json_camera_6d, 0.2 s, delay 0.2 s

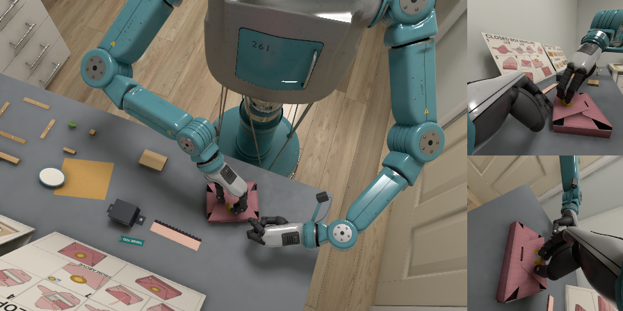R -13 125 894, -14 67 73, 86 44 -25, 21, tips 15 29 124, 24 65 126, 6 64 125. L 47 169 875, -61 -17 78, 78 -30 55, 0, tips 21 -44 80, 18 -47 124, 6 -43 75. Base. Camera 1733, 5 -40 -92
{"right": {"position": [-0.013, 0.125, 0.894], "rotation": [0.487, -0.594, 0.641, 0.863, 0.442, -0.246], "gripper": 0.021, "thumb": [0.015, 0.029, 0.124], "index": [0.024, 0.065, 0.126], "middle": [0.006, 0.064, 0.125]}, "left": {"position": [0.047, 0.169, 0.875], "rotation": [-0.140, -0.940, -0.312, 0.780, -0.298, 0.550], "gripper": 0.000, "thumb": [0.021, -0.044, 0.080], "index": [0.018, -0.047, 0.124], "middle": [0.006, -0.043, 0.075]}, "base": [0.000, 0.000, 0.000]}

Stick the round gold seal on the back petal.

{"right": {"position": [-0.012, 0.119, 0.896], "rotation": [0.445, -0.311, 0.840, 0.863, 0.399, -0.310], "gripper": 0.021, "thumb": [0.015, 0.028, 0.125], "index": [0.023, 0.064, 0.125], "middle": [0.006, 0.064, 0.125]}, "left": {"position": [0.008, 0.160, 0.883], "rotation": [-0.074, -0.954, -0.290, 0.803, -0.229, 0.550], "gripper": 0.000, "thumb": [0.022, -0.044, 0.080], "index": [0.018, -0.048, 0.125], "middle": [0.006, -0.044, 0.075]}, "base": [0.000, 0.000, 0.000]}
